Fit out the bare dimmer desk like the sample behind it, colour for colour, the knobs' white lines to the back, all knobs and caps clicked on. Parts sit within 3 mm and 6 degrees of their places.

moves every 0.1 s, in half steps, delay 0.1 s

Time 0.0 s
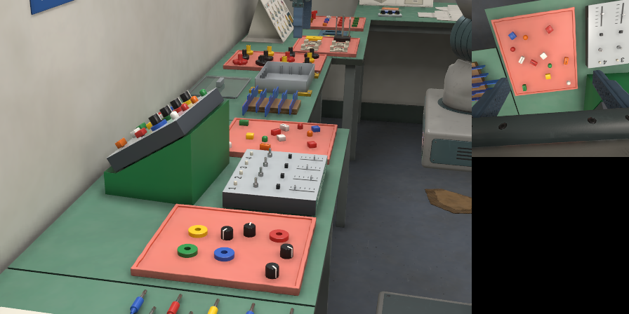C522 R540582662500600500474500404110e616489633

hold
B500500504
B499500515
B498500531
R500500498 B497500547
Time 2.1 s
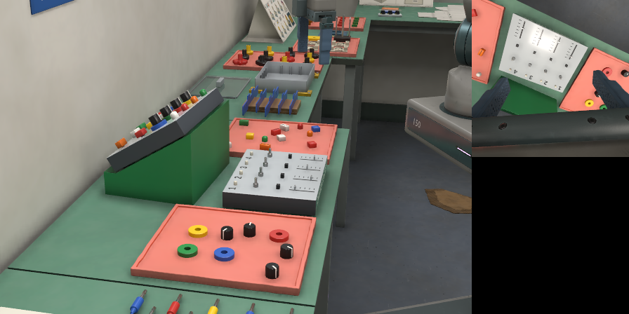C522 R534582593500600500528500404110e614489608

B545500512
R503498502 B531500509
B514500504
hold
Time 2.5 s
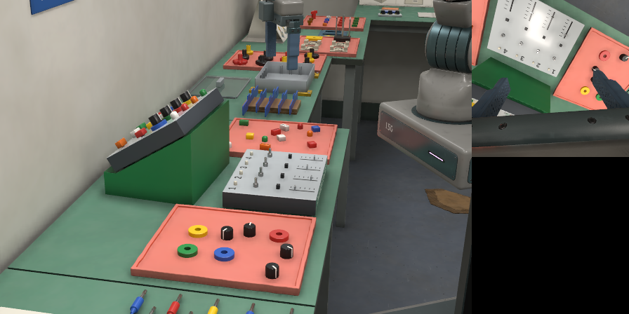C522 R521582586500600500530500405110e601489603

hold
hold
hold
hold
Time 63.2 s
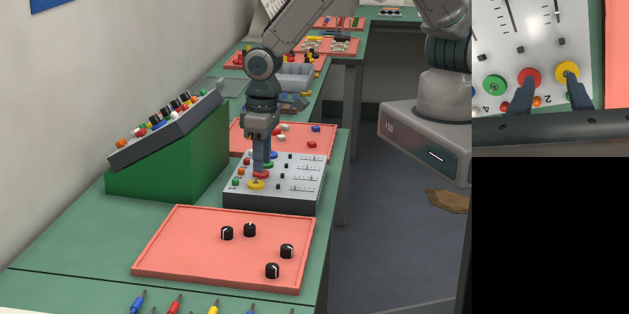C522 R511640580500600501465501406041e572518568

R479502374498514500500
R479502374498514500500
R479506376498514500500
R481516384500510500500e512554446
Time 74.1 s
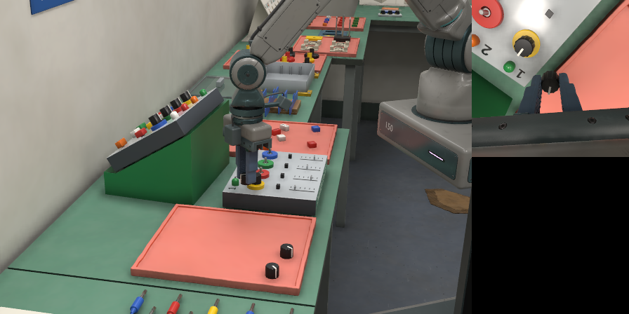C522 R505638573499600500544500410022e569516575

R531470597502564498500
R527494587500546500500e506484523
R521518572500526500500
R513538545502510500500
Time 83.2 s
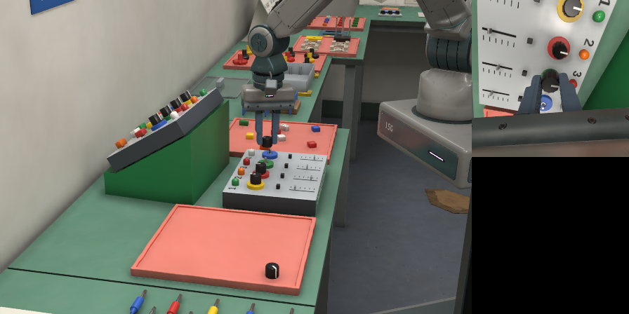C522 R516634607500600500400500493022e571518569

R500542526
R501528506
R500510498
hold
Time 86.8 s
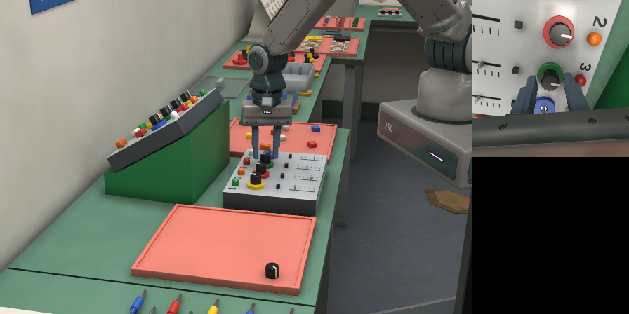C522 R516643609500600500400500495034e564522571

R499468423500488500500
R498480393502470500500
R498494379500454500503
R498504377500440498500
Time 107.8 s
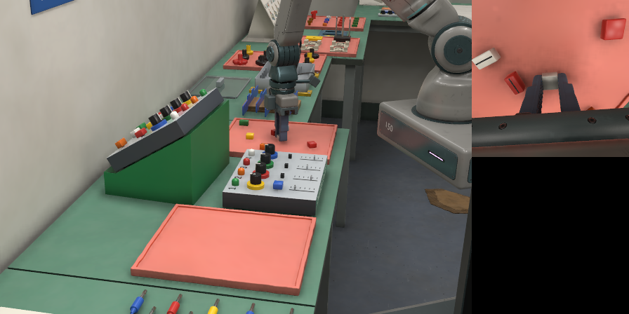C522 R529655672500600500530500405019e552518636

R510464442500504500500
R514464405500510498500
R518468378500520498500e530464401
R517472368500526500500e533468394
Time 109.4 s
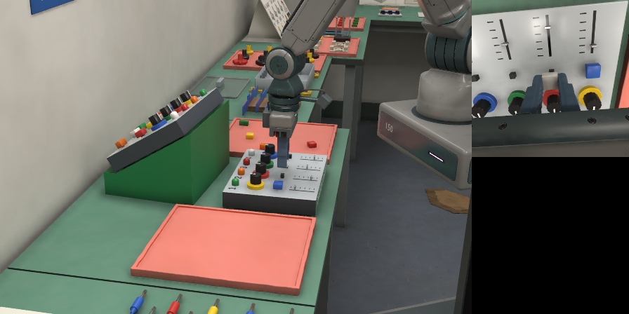C522 R524643592500600500479500402019e572513575

R500500500500502500500
hold
R500500502
R500504502
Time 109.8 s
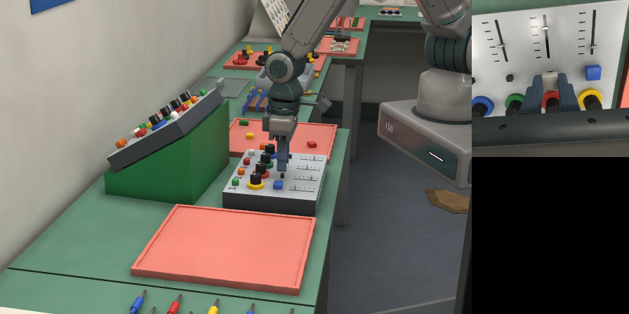C522 R524644592500600500478500402019e572513575

R498508502
R498512500
R498512500
R500512500
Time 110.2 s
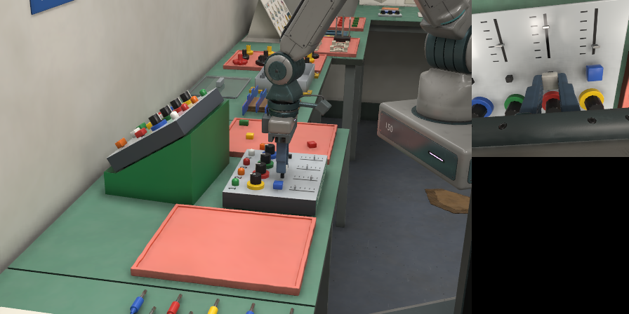C522 R524646592500600500478500402019e571514575

R500514500
R500518500
R500524500
R500524500
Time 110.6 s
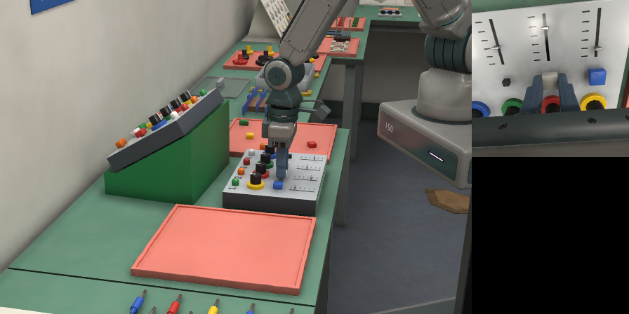C522 R524648592500600500478500402019e569516575

R500524502
R500516502
R500504502
R500496502
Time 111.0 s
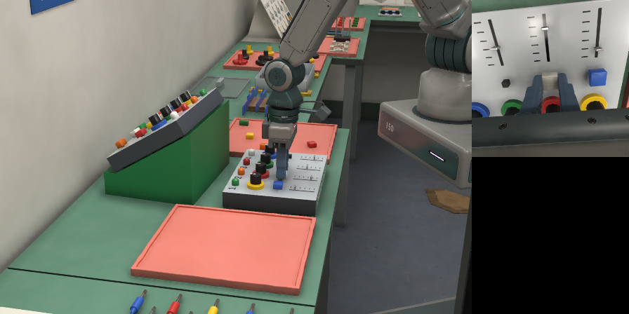C522 R524648592500600500478500402019e569516575

hold
hold
R500496502500500500511
hold
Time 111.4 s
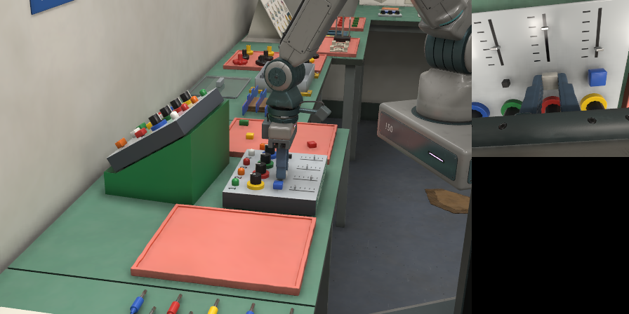C522 R524648592500600500478500402019e569515575

hold
hold
R500496498
R500484498
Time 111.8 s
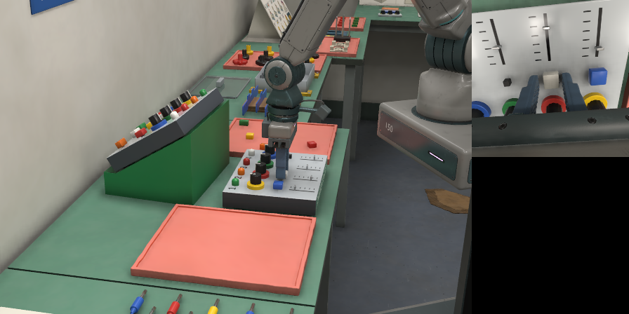C522 R524647592500600500478500402030e569515575

R501468504
R500450528
R501444559500498500503
R500458593e499472549
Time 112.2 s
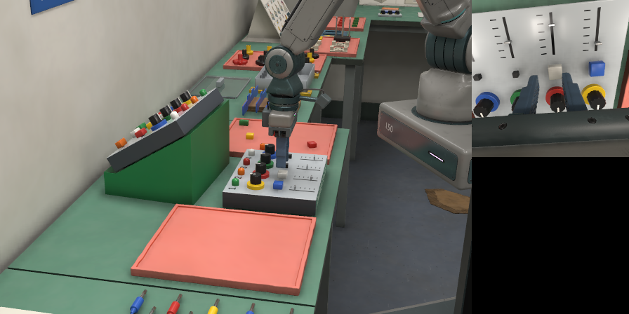C522 R524639598500600500479500402033e574510579

R502482619e476484558
R497500630e459498567
R491506633500498500503e452506572
R485508632
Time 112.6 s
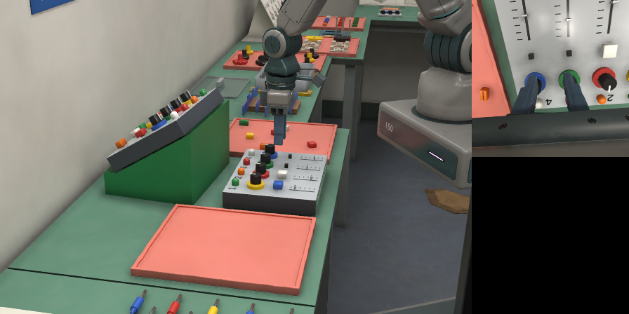C522 R524637623500600500480500402036e567508592

R477510631
R471510630502498500500
R464510627502496500500
R458510626e448538568
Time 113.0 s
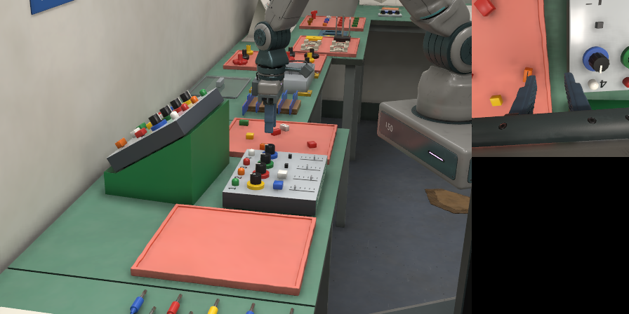C522 R518639649500600500481500402036e557513607

R456512624500498500500e449546568
R457522616e449552568
R462534599e455554565
R475540564e465546548
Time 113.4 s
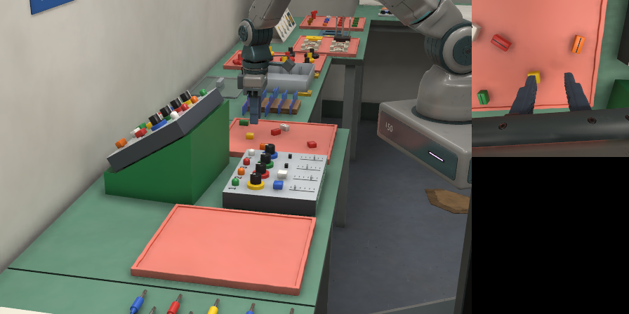C522 R511642670501600500482500402036e549520617

R488538530e478532526
R497522505
hold
hold
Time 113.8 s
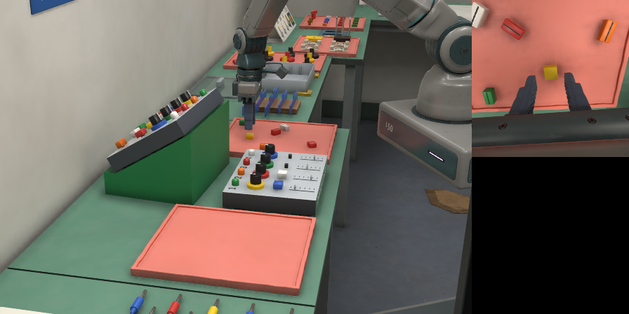C522 R509648676500600500482500402036e543527624

hold
R500514500
R500528500500498500500
R500536500
R500530500
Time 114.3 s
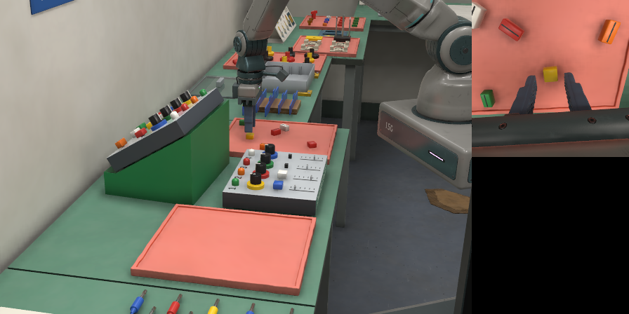C522 R509652676500600500483500401036e542530625

R502522500
R500512500500500500464
hold
R500500500
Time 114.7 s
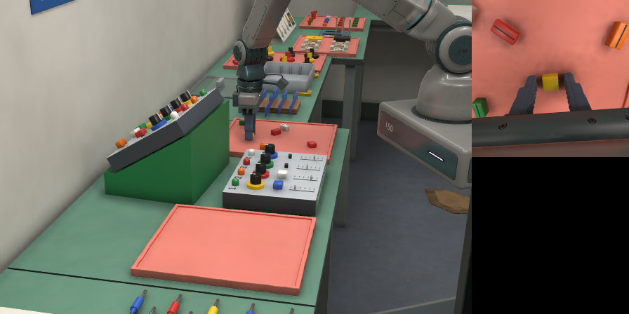C522 R509656676500600500483500401019e541532626

hold
R500498498
R501488494
R505474481
R515460451
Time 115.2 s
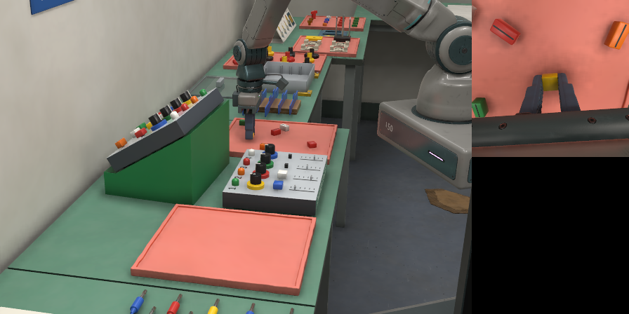C522 R509654675500600500483500401019e542529625

R524456418500502500500
R530456392e545444421
R533460382500502500500e550448414
R534464378500502500500
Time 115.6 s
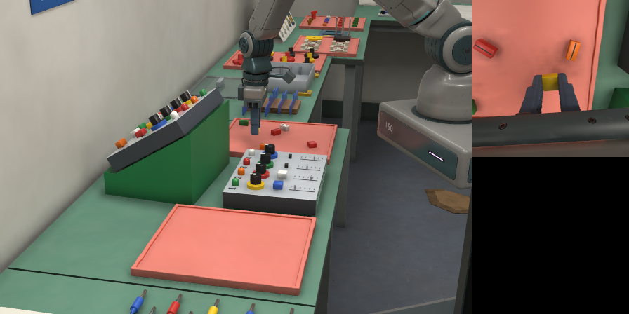C522 R514646658500600500482500402019e551519611

R534464378500504500500
R537466379500504498500
R535466380500504498500
R534472378
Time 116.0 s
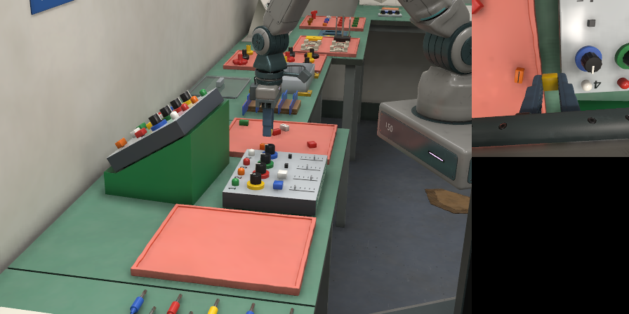C522 R520639633500600500480500402019e563510596

R535480380500502500500e563476432
R529506399e538494444
R523530422e510512458
R512544456e487522480
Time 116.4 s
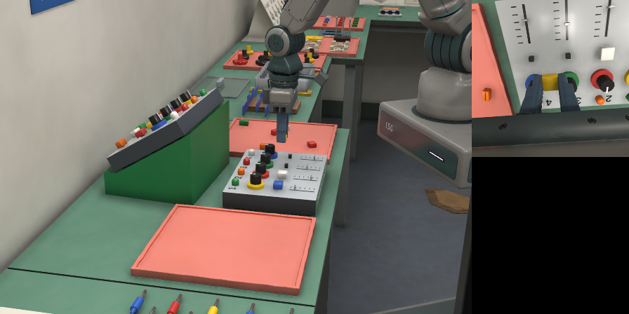C522 R527637611500600501478501402019e572508584

R505540481e477520493
R502524498e480514503
hold
hold
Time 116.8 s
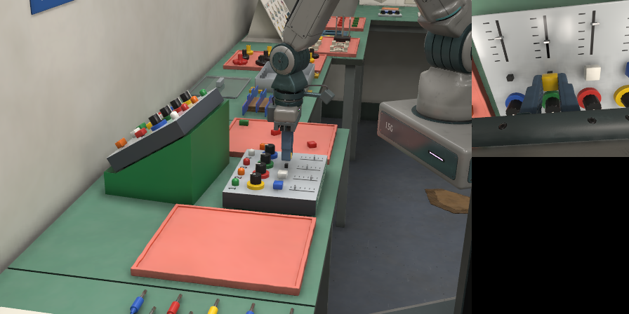C522 R528644607500600500478500402019e569510584

R500500500
hold
R500504500
R500508498
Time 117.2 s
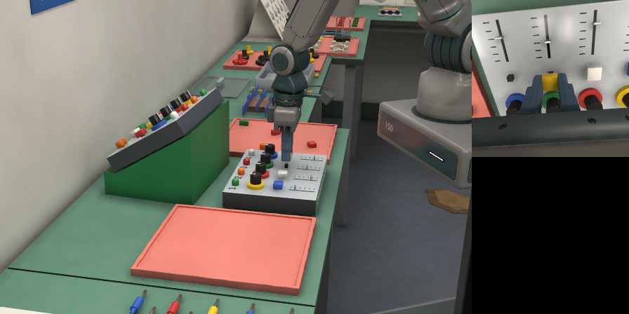C522 R528644607500600500478500402019e569510584

R500514498
R500514500
R500514502
R500514502
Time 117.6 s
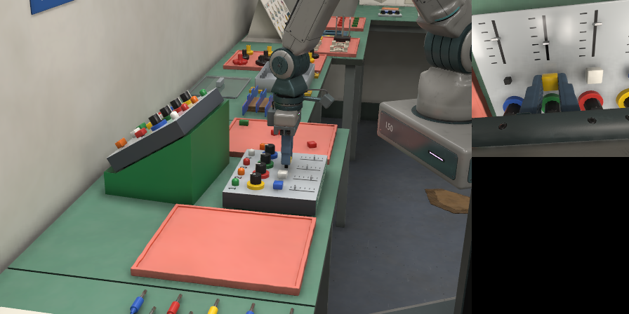C522 R528646607500600500478500402019e566512584

R500518500
R500524500
R500524500
R500524502
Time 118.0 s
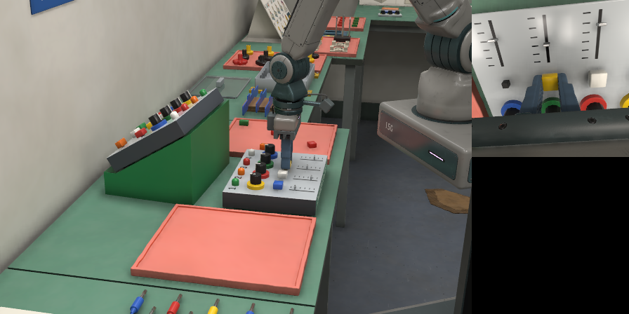C522 R528648607499600500478500402019e565513585

R500516500
R500502500
R500496500
hold
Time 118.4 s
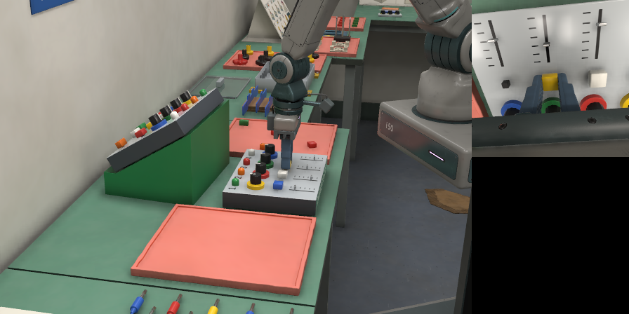C522 R528648607500600500479500402019e565513584

hold
R500496502500500500511
hold
R500496500
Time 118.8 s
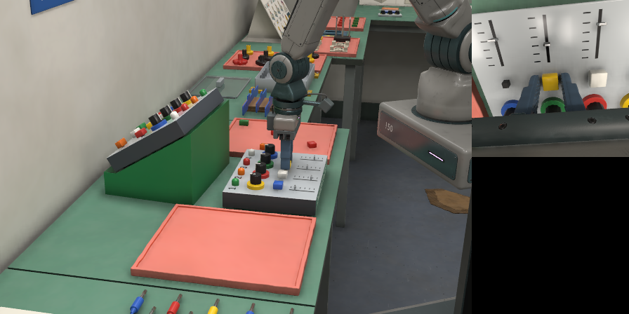C522 R528648607500600500478500402030e565513585

hold
R500496500
R503484504
R506470513500498500500
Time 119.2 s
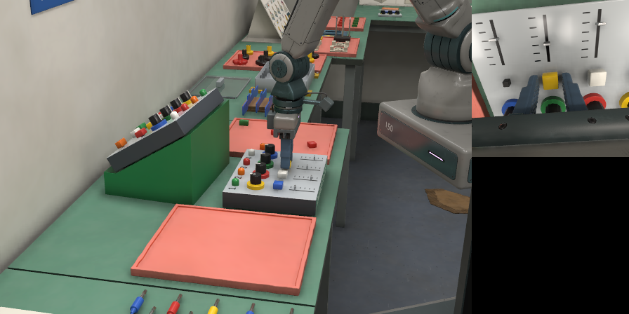C522 R528647607500600500478500402030e566512585

R519464544500492500500
R532470580500484500505
R543488613500472500500e494474584
R549504626500462498504
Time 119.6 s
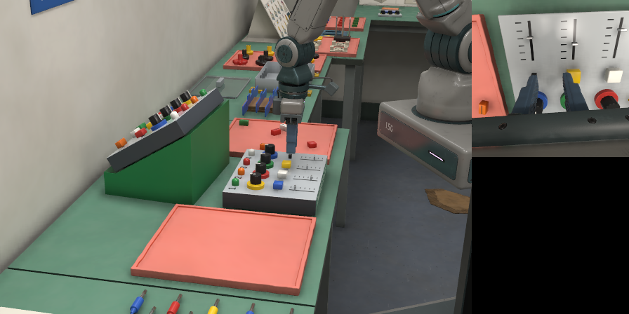C522 R533641621499600500489500401035e569506595

R552512630500456498500
R551514628500456500500
R549518624500460500500
R545522613500466500500
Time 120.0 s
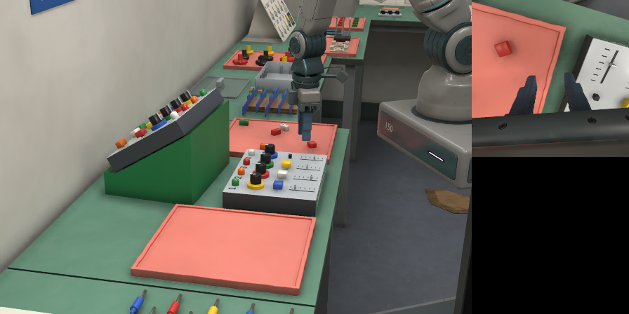C522 R544644647500600500518500402036e565504620

R533524584500478500500
R522522551
R509514521
hold
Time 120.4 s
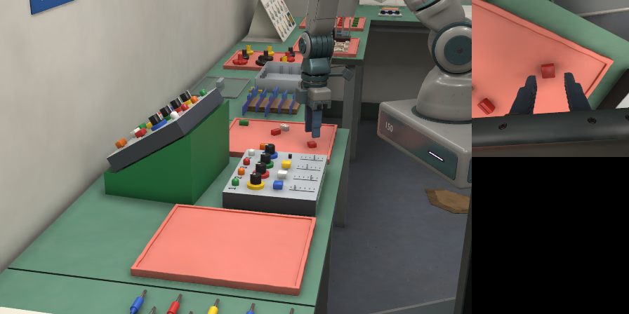C522 R549648659499600500528500404036e564506634

hold
hold
R498514500500498498500
R498528502
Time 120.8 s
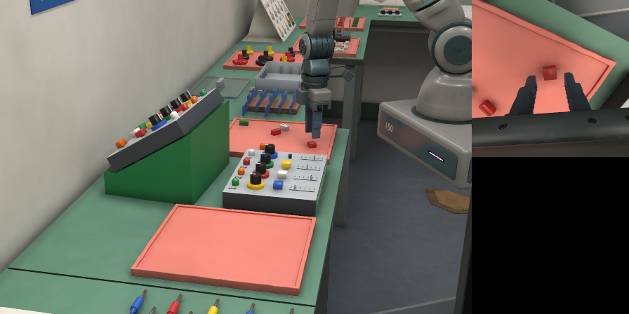C522 R548649659500600500528500404036e564507634

R498536502
R500532502
R500522500
R500512500500500500464
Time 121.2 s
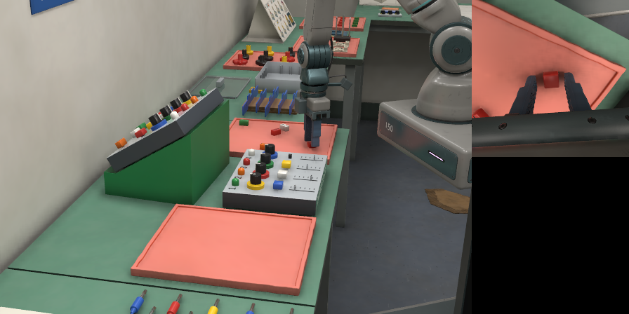C522 R548655660500600500529499404036e560512640

R500504500
hold
hold
R500498498
R497488492
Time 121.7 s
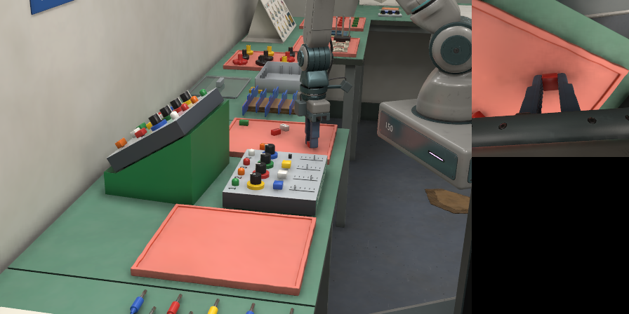C522 R548656660500600500529500404019e560512641

R491474481500502502500e507482452
R476462449502514502500e507476408
R463458417502528500500
R452460392500544500500
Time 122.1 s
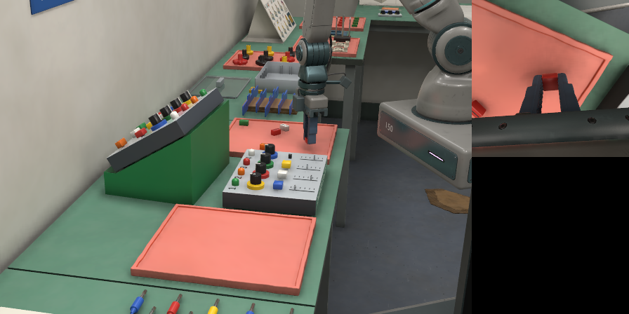C522 R545650653500600500523500403019e561509632

R446464385500554500500
R447470387500554500500
R452480394500546500500
R464494422500530500500
